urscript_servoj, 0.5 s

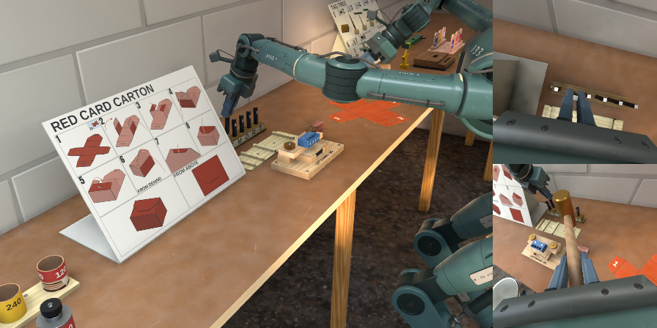R joints 113 38 -95 131 63 -68 -104, 435 -33 198, 66 34 -67, 46 -89 0, 23. L joints 96 20 -92 45 84 -71 20, 712 206 119, 41 -1 -91, -11 -99 -4, 8. Torso joints 265. Base. Camera 38 1268 613, 45 -76 -47, -87 -49 -4
servoj([1.9729, 0.6599, -1.6645, 2.2892, 1.1080, -1.1808, -1.8193]) # right
rq_move(202) # right
servoj([1.6723, 0.3503, -1.6111, 0.7865, 1.4688, -1.2467, 0.3460]) # left
rq_move(235) # left
set_torso([0.265])
set_base([0.000, 0.000, 0.0000])

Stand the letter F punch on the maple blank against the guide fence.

servoj([1.9737, 0.6664, -1.6619, 2.3039, 1.0827, -1.1812, -1.8038]) # right
rq_move(255) # right
servoj([1.8117, 0.5843, -1.6260, 1.2884, 1.4905, -1.3718, 0.6077]) # left
rq_move(238) # left
